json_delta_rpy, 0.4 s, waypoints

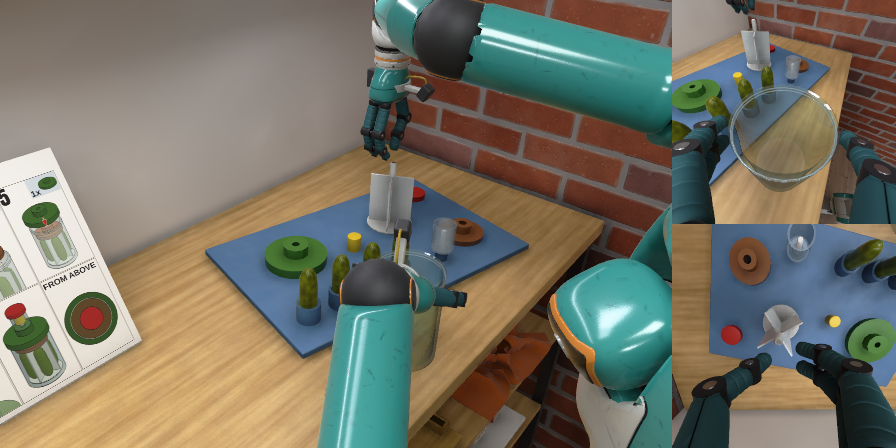R 469 -489 172, -1 0 -100, 36 93 -1, 26, tips 0 -22 146, 12 21 147, -12 21 147. L 359 -162 120, 1 -82 -57, -100 -1 1, 122, tips 0 70 145, 12 -69 147, -12 -69 147. Base. Camera 265 471 609, 25 -81 -53, -95 -31 2

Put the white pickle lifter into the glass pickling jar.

{"right": {"position": {"x": -0.1, "y": 0.1, "z": 0.3}, "thumb": {"thumb_x": 0.0, "thumb_y": 0.4, "thumb_z": 0.1}, "index": {"index_x": 0.0, "index_y": 0.5, "index_z": 0.2}, "middle": {"middle_x": 0.0, "middle_y": 0.5, "middle_z": 0.2}}, "left": {"position": {"x": -4.4, "y": 54.8, "z": 26.5}, "rotation": {"roll": -3.7, "pitch": -1.0, "yaw": 3.3}, "index": {"index_x": 0.0, "index_y": 0.3, "index_z": 0.1}, "middle": {"middle_x": 0.0, "middle_y": -0.1, "middle_z": -0.1}}, "base": {"forward": 0.0, "left": -0.1, "turn_left": 0.0}}
